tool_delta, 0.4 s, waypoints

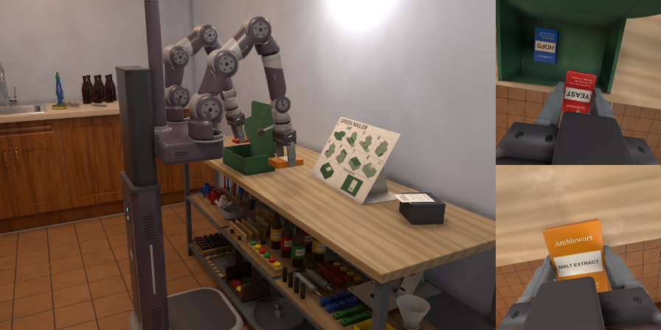R 144 439 1570, 12 99 6, 43 0 -90, 74. L -40 440 1966, 23 97 11, 43 0 -90, 44. Base. Camera 602, 0 28 96, 100 1 0

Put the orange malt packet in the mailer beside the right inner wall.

R500499499500500500495 L500499500500500500495 B496620507
